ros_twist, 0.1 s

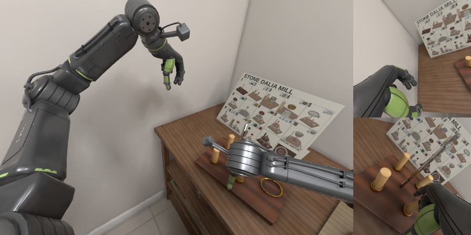R 456 -7 72, 1 -2 -100, 97 -25 1, 67, tips 15 -9 124, 15 103 124, 6 44 74, -10 40 66, -21 39 59. L 524 280 324, 0 1 -100, -100 9 0, 40, tips 15 -19 124, 24 -74 125, 6 -74 125, -10 -40 66, -21 -39 59. Base. Head 28 36. Camera 98 43 525, 72 38 -58, 47 -89 0

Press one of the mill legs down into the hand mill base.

right_twist: {linear: {x: 0.011, y: 0.040, z: 0.125}, angular: {x: 0.02, y: -0.04, z: 0.04}}
right_gripper: {position: 0.067}
right_thumb: {thumb_x: 0.000, thumb_y: 0.000, thumb_z: 0.000}
right_index: {index_x: 0.000, index_y: 0.000, index_z: 0.000}
right_middle: {middle_x: 0.000, middle_y: 0.000, middle_z: 0.000}
right_ring: {ring_x: 0.000, ring_y: 0.000, ring_z: 0.000}
right_little: {little_x: 0.000, little_y: 0.000, little_z: 0.000}
left_twist: {linear: {x: 0.004, y: -0.001, z: -0.002}, angular: {x: 0.00, y: 0.00, z: 0.00}}
left_gripper: {position: 0.040}
left_thumb: {thumb_x: 0.000, thumb_y: 0.000, thumb_z: 0.000}
left_index: {index_x: 0.000, index_y: 0.000, index_z: 0.000}
left_middle: {middle_x: 0.000, middle_y: 0.000, middle_z: 0.000}
left_ring: {ring_x: 0.000, ring_y: 0.000, ring_z: 0.000}
left_little: {little_x: 0.000, little_y: 0.000, little_z: 0.000}
cmd_vel: {linear: {x: 0.000, y: 0.000}, angular: {z: 0.00}}
head: {pan: 0.00, tilt: 0.00}
